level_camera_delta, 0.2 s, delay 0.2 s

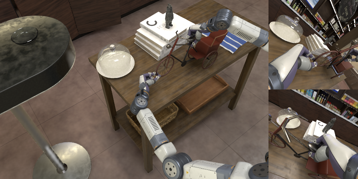R 241 859 1008, -23 97 -10, -56 -5 82, 0, tips 18 35 124, 25 52 125, 4 47 121, -12 48 122, -28 50 110. L 55 945 871, 80 14 58, 58 0 -81, 0, tips 15 -38 125, 16 -55 126, 6 -44 70, -10 -40 62, -21 -40 56. Base. Camera 1064, -5 77 64, 100 7 0

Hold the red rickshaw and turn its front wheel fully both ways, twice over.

R501500502501500501500t500526490i494484493m500499500r500500500l500500500 L544534532513499482500t501491498i501507498m500500496r500499497l500499497
